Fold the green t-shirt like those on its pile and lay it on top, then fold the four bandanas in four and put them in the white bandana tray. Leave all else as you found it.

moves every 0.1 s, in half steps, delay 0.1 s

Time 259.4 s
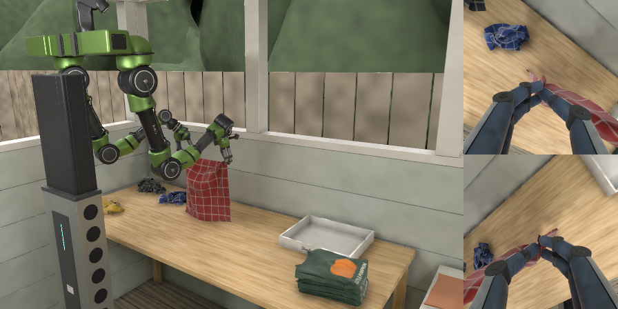C514 R492624714515597520536513408000t500490646i512506647m488506647e429608637 L437624756515597521598488482000t500506646i512495647m488495647e346607704

R514550516499500502500 L513552518499500502500
R494552494496500503500 L496552495496500503500
R474550468 L474550468
R461548450496500503500 L459548449494500503500
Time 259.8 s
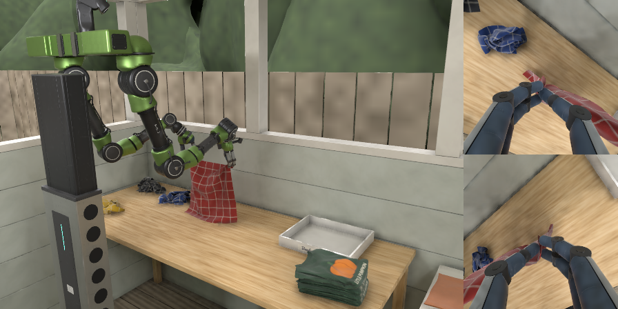C514 R495632718514597519536513407000t500490646i512506647m488506647e430608638 L441632760514597520598489482000t500506646i512495647m488495647e347607705

R452546441495500504500 L452544441
R451544438494500503500 L453544439494500503500
R454542442494500503500 L454542442495500504500
R456542443494500503500 L456542443495500504500
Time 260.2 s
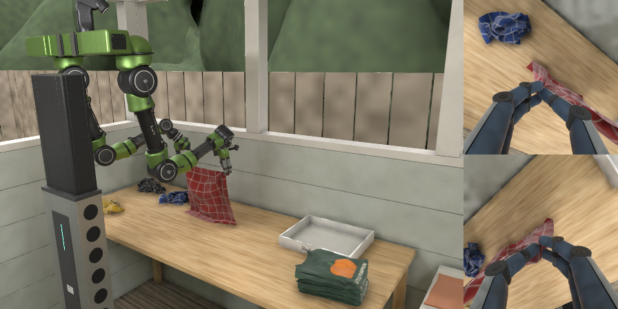C514 R489638710513598517535511407000t500490646i512506647m488506647e424610633 L435638752513598518598490483000t500506646i512495647m488495647e340609700

R457540445495500504500 L455542444495500504500
R457542445495500504500 L457542445495500504500
R459542449495500504500 L459544449494500503500
R461544450494500503500 L461544450494500503500
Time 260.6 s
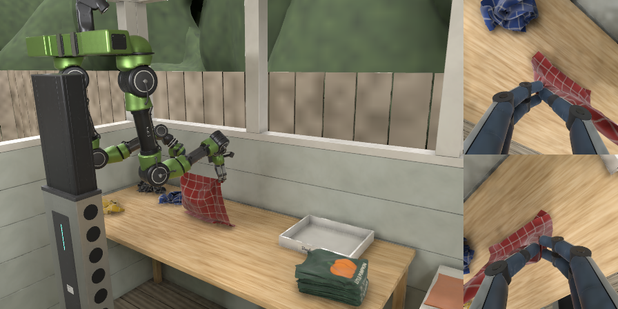C514 R483644701511598514535509407000t500490646i512506647m488506647e416611626 L428644743511598515598492483000t500506646i512495647m488495647e333611694

R464546454494500503500 L462546453493500505500
R465548454493500505500 L463546455
R466548457 L466546457495500504500
R466546457494500506500 L468546458495500504500
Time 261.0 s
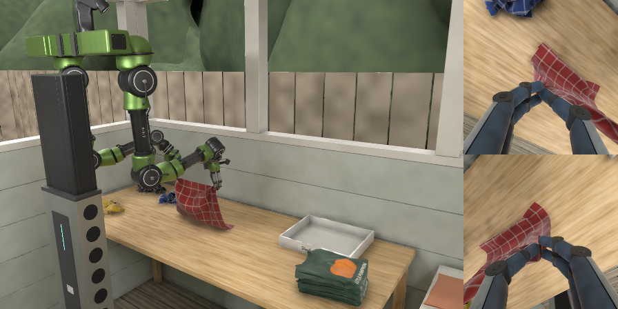C514 R476652693508599511535507407000t500490646i512506647m488506647e409612620 L422652735508599512598494483000t500506646i512495647m488495647e325612689

R467544460495500504500 L468546458494500503500
R467544460495500504500 L469544461494500503500
R470542462496500503500 L469544461
R470542462496500503500 L470542463496500503500
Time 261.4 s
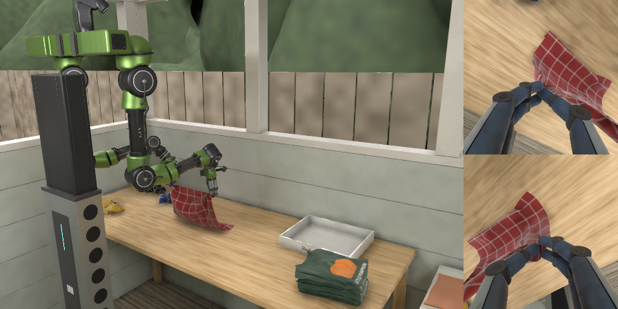C514 R472658688506599508535506406000t500490646i512506647m488506647e405612617 L417658730506599509598495483000t500506646i512495647m488495647e321612687

R471540464496500503500 L470540463496500503500
R471540464496500503500 L471540464496500503500
R473538465496500503500 L473538465496500503500
R473538465496500503500 L473538465496500503500
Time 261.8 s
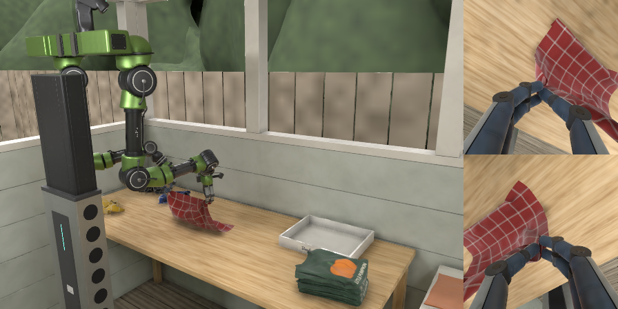C514 R468664682505600507535505406000t500490646i512506647m488506647e400611614 L413664724505600507599496483000t500506646i512495647m488495647e316612685

R473538465496500503500 L475538466496500503500
R474536468496500503500 L474536468496500503500
R481526476 L483526477
R489516487
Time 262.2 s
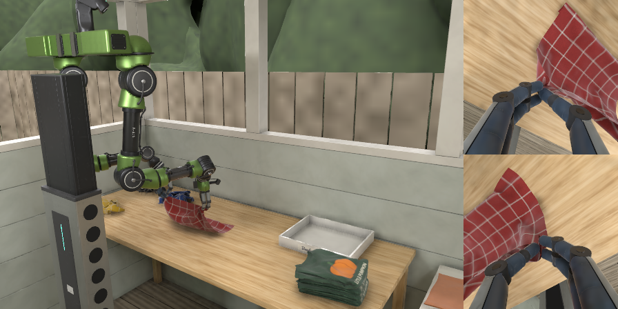C514 R464670677503600505535503406000t500490646i512506647m488506647e395610612 L409670719504600505599497484000t500506646i512495647m488495647e311611683

hold
hold
L498502499
hold
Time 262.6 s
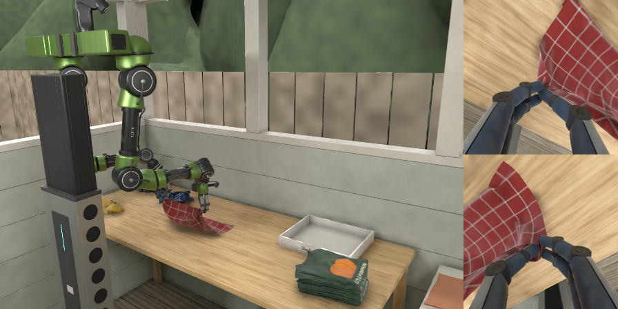C514 R462672675503600504535503406000t500490646i512506647m488506647e394610611 L408672717503600505599498483000t500506646i512495647m488495647e310611683

hold
hold
hold
hold
hold
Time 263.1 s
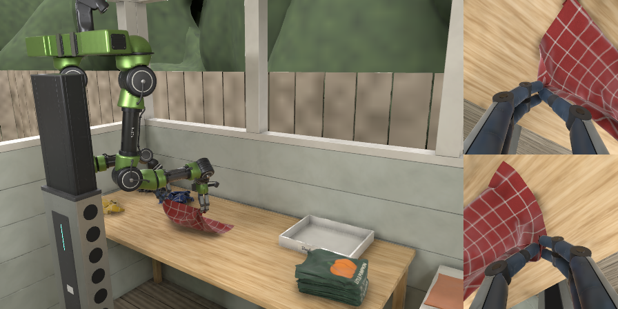C514 R462672675503600504535503406000t500490646i512506647m488506647e394610611 L408672717503600505599498483000t500506646i512495647m488495647e310611682

hold
R507486508501500498500 L506486510503500499500
R514470516 L513470518
R523456526504500497500 L519456528504500497500
R525450529504500497500 L523450533504500497500
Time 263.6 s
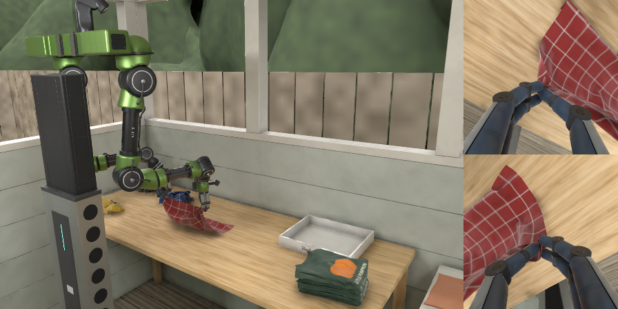C514 R464669677503600504535503406000t500490646i512506647m488506647e395610612 L409669719504600505599497483000t500506646i512495647m488495647e311611683

R528444533505500496500 L523446537504500497500
R530440537505500496500 L524442540505500496500
R532436537505500496500 L528434545506500497500
R537432542506500497500 L530432545506500497500
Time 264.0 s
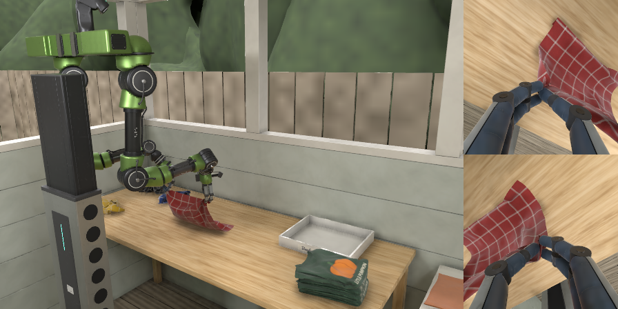C514 R469659683506600507535505406000t500490646i512506647m488506647e400611615 L413660725506600508598496483000t500506646i512495647m488495647e316612685

R537426545506500497500 L535426550506500497500
R542422549507500495500 L535424553506500497500
R543418552507500495500 L539418555507500495500
R544416553507500495500 L540416557508500493500
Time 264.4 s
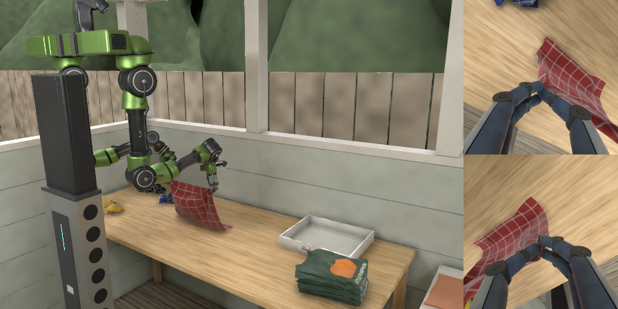C514 R475648690508599510535507406000t500490646i512506647m488506647e408612620 L419648734508599511598494483000t500506646i512495647m488495647e324612689

R546414554508500493500 L540414557508500493500
R546414554508500493500 L540414557508500493500
R546416554508500493500 L540416557508500493500
R544418553508500493500 L540418557510500494500
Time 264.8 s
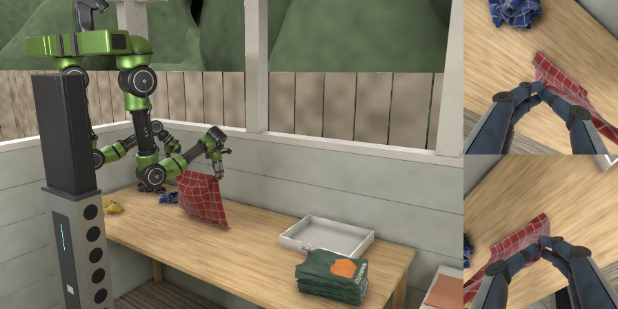C514 R482636698511598514535509407000t500490646i512506647m488506647e415612625 L425636742511598515598492483000t500506646i512495647m488495647e330611693

R543422552508500493500 L538424556510500494500
R541428551507500495500 L537428554507500495500
R540434548507500495500 L536434551507500495500
R538440547507500495500 L536440548507500495500
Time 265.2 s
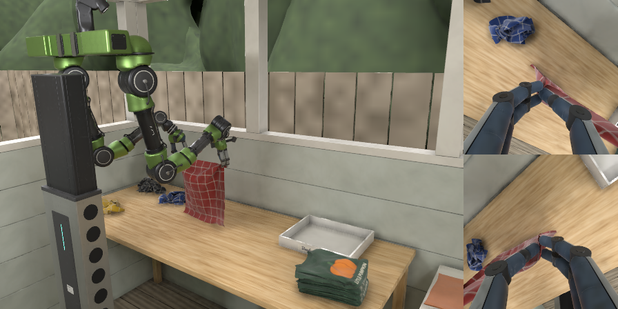C514 R489624706514597518535512407000t500490646i512506647m488506647e424610632 L431624750514597519598489482000t500506646i512495647m488495647e339609699

R536446544507500495500 L534448547507500495500
R534452543507500495500 L530454545507500495500
R533456540507500495500 L529458543507500495500
R530462538507500495500 L527462539507500495500
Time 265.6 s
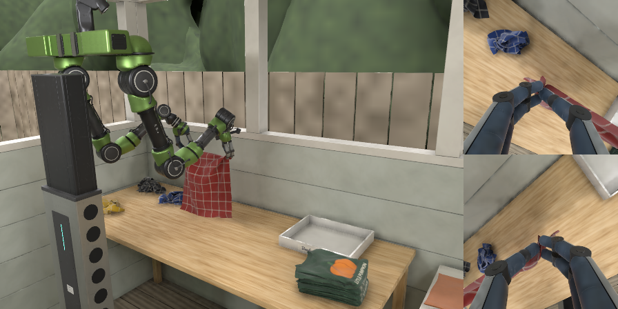C514 R495616713516596521536514408000t500490646i512506647m488506647e432608638 L436616758516596523598488482000t500506646i512495647m488495647e347607705

R520472526 L519472528
hold
hold
hold
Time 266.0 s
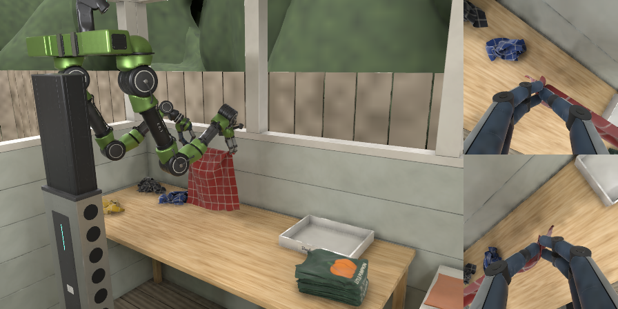C514 R498612718518595524536516408000t500490646i512506647m488506647e436605642 L440612763518595525597486481000t500506646i512495647m488495647e351605709

hold
R498500499
hold
hold
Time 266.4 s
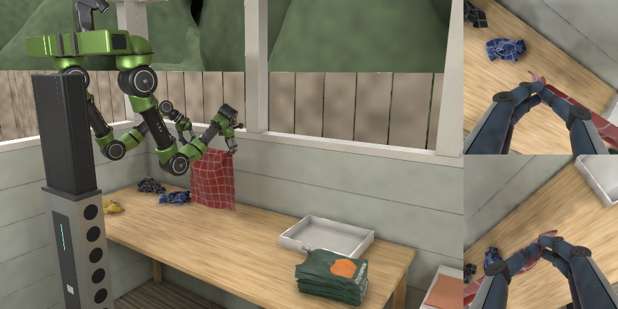C514 R498611718518595524536516408000t500490646i512506647m488506647e436605642 L440612763518595525597486481000t500506646i512495647m488495647e351605709

hold
hold
hold
hold
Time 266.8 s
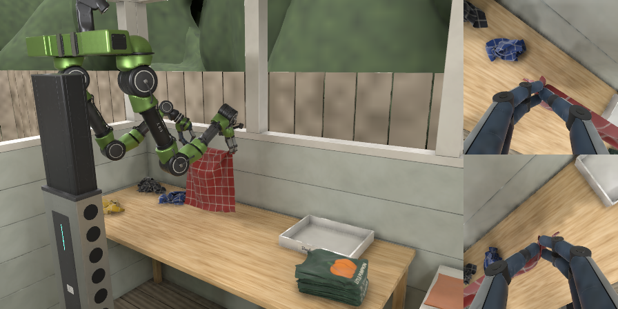C514 R498611718518595524536516408000t500490646i512506647m488506647e436605642 L440612763518595525597486481000t500506646i512495647m488495647e351605709

hold
hold
hold
R496516495 L496516495498500499500
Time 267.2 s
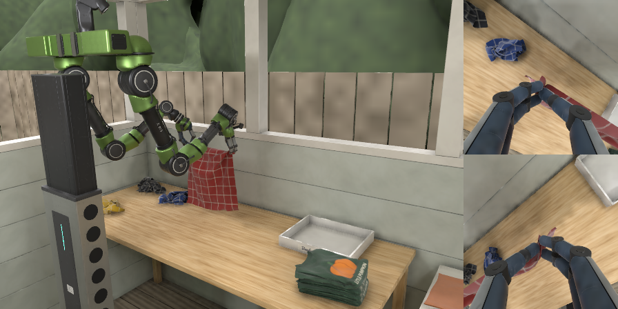C514 R498612718518595524536516408000t500490646i512506647m488506647e436605642 L440612763518595525597486481000t500506646i512495647m488495647e351605709

R495532493 L493532492
R490544488499500502500 L489544487497500501500
R488546485497500501500 L486548484
R483546480496500503500 L484546478496500503500
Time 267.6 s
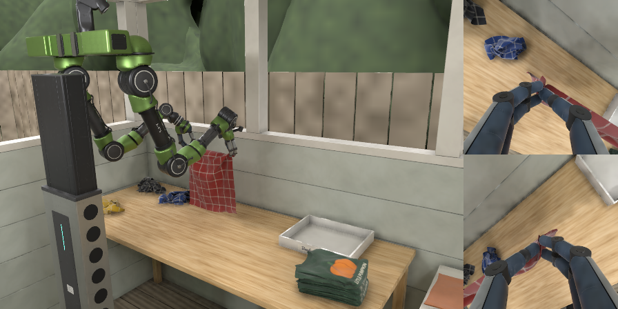C514 R497616717518596524536516408000t500490646i512506647m488506647e435606641 L439616762518595524597486482000t500506646i512495647m488495647e349605708

R481546476496500503500 L482546475
R477546472496500503500 L477544470496500503500
R473544465496500503500 L473542465496500503500
R469542461495500504500 L470542463495500504500
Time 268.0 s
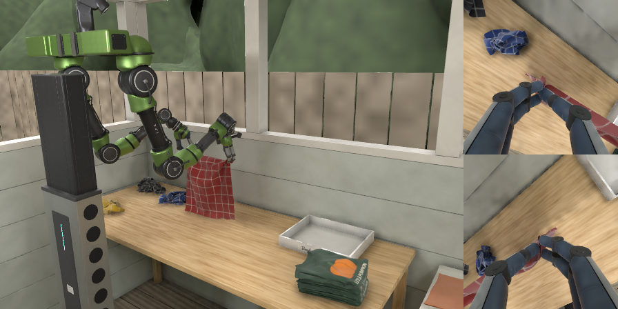C514 R495623713517596522536515408000t500490646i512506647m488506647e431608637 L436623758517596523597487482000t500506646i512495647m488495647e345607704

R468540458495500504500 L467542460494500506500
R464540456493500505500 L466540457493500505500
R464540456493500505500 L463540455493500505500
R464542454493500505500 L462540453493500505500
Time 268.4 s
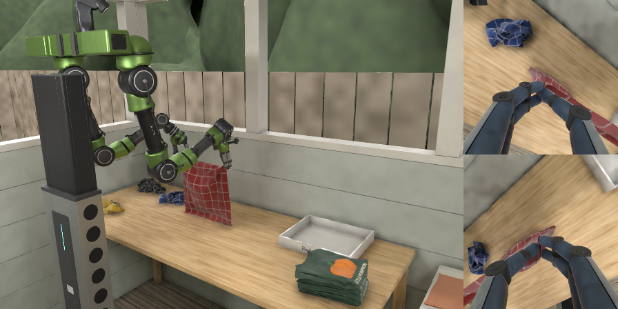C514 R489630706514597518535512407000t500490646i512506647m488506647e424610632 L431630751514597519598489482000t500506646i512495647m488495647e339610699

R462544453493500505500 L462544453493500505500
R462544453494500503500 L463544451
R462546453494500503500 L462546453495500504500
R462548453494500503500 L462550453495500504500
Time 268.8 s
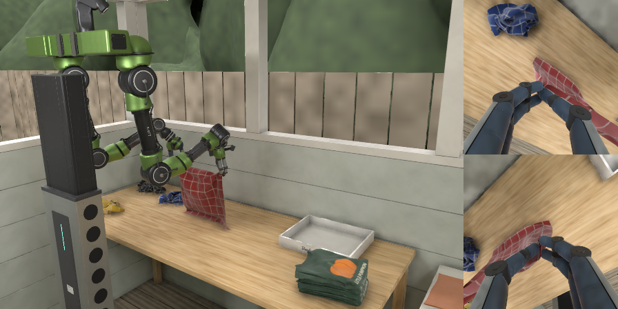C514 R484636700512598515535510407000t500490646i512506647m488506647e419611628 L426636745512598516598491482000t500506646i512495647m488495647e334611696

R464550454495500504500 L462550453493500505500
R464550454495500504500 L464550454
R465552454495500504500 L465550454494500503500
R465550454494500503500 L466552457495500504500
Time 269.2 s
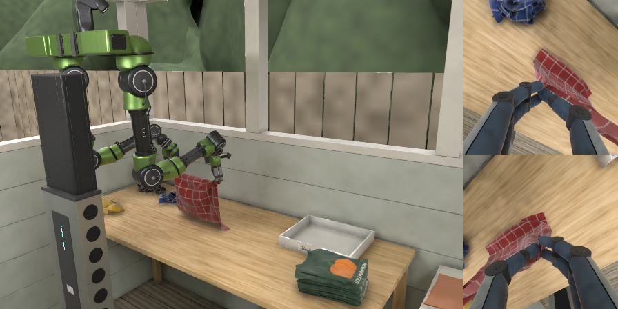C514 R479643693510599513535509407000t500490646i512506647m488506647e412612623 L420643737510599513598493483000t500506646i512495647m488495647e327612691

R466550457494500503500 L467550460495500504500
R467550460494500503500 L467550460495500504500
R469550461495500504500 L469548461495500504500
R470546462495500504500 L470546462495500504500
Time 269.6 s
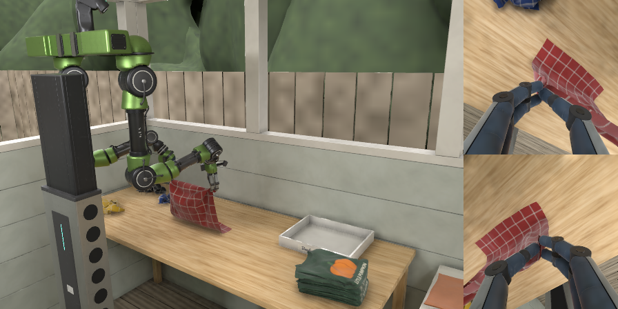C514 R474651686508599510535506406000t500490646i512506647m488506647e405612618 L415651731508599511598494483000t500506646i512495647m488495647e320612687

R472544463495500504500 L470546463494500503500
R471542464495500504500 L471544464
R473542465495500504500 L473542465494500503500
R474542468495500504500 L475540466
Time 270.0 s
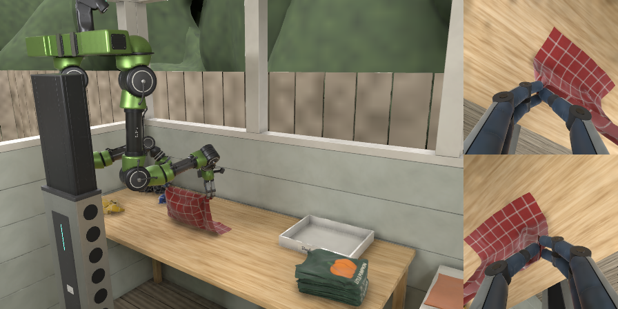C514 R469659680505600507535505406000t500490646i512506647m488506647e399611615 L411659725505600508598496483000t500506646i512495647m488495647e314611684

R474540468 L474538468495500504500
R476538469495500502500 L476538469
R477536472495500502500 L477536472496500503500
R483526480 L482528479
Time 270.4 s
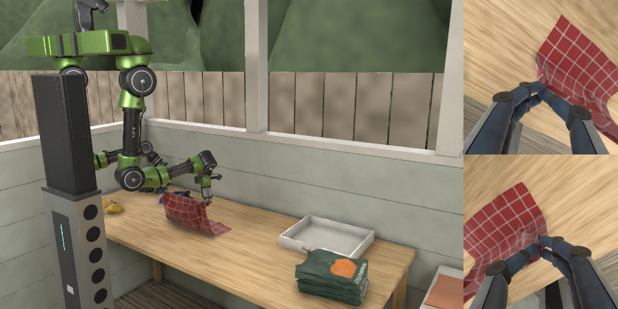C514 R466664676504600505535504406000t500490646i512506647m488506647e396611613 L407664720504600506599497483000t500506646i512495647m488495647e311611682

L489516487497500501500
R495506493499500502500
hold
hold
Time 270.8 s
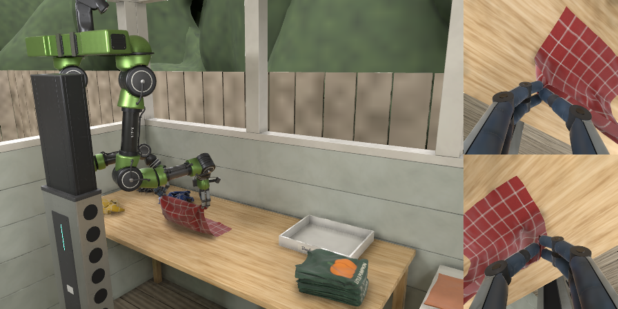C514 R464666674503600504534502406000t500490646i512506647m488506647e394610612 L406666718503600505599498483000t500506646i512495647m488495647e309611681

R500502500
hold
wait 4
R501512503497500501500 L508506511499502502500
R505524507496502503500 L514512521496504503500
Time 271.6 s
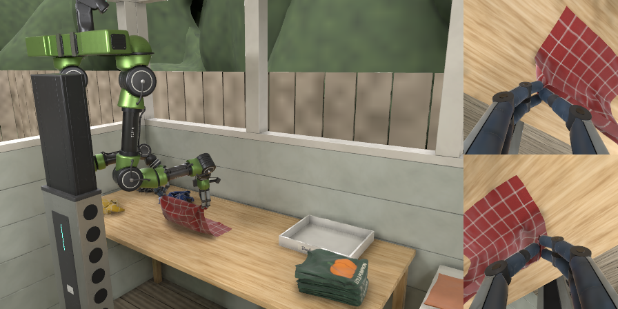C514 R464666674503600504534502406000t500490646i512506647m488506647e394610612 L406666718503600505599498483000t500506646i512495647m488495647e309611681

R509534514495502504500 L522516532495506504500
R511538517494502506500 L525520538494508506500
R516536522495502504500 L528520542495508504500
R517532527496504503500 L528522545496508503500
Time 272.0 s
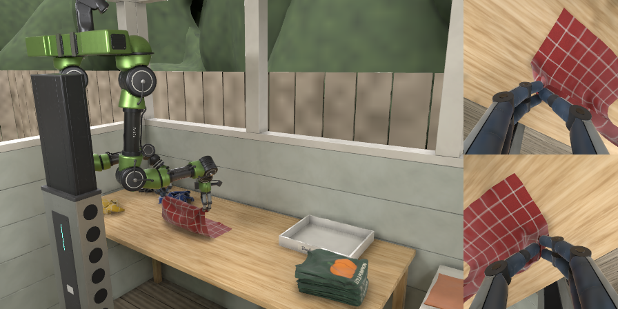C514 R465671676500600501534501406000t500490646i512506647m488506647e397611613 L409669723501600502598499480000t500506646i512495647m488495647e314611684

R523528533 L531522548497508501500
R529524540500504500500 L534524552499508502500
R534524547500504500500 L536524555500508500500
R536524551500504500500 L540528557500508500500
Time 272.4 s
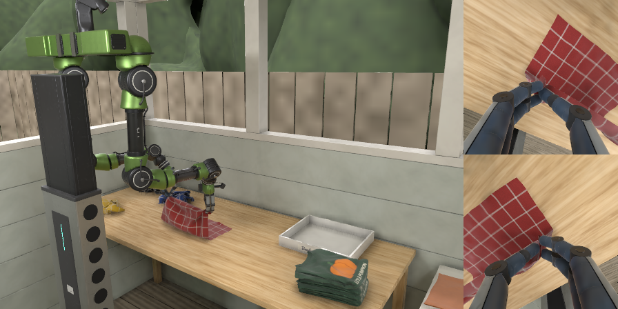C514 R469675681500600500532500405000t500490646i512506647m488506647e403612616 L414672730500600500597500476000t500506646i512495647m488495647e322612688

R538528552500504500500 L539532559500508500500
R535532550500504500500 L538536556500508500500
R534538547501504498500 L536542555500508500500
R532544546501504498500 L535548553501508498500
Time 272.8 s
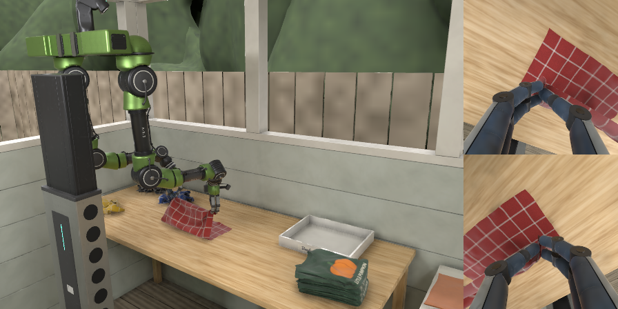C514 R476681690499600499529499404000t500490646i512506647m488506647e412612623 L421678741500600500596500471000t500506646i512495647m488495647e334611696

R529548543501504498500 L533554549501508498500
R526552541500504500500 L530558545501508498500
R522552535500504500500 L526558541502508501500
R518552530 L522558535502508501500
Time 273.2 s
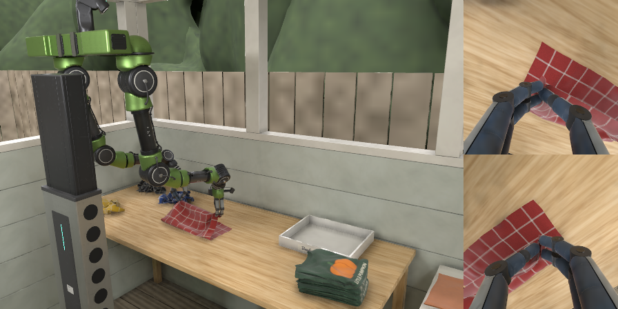C514 R480687696499600499528499404000t500490646i512506647m488506647e418611627 L425685747500600500595500467000t500506646i512495647m488495647e340609702

R516548525501504498500 L518556530502508501500
R514546521 L516552525501506498500
R511544517 L514550521501506498500
R508544515 L511548517501506498500
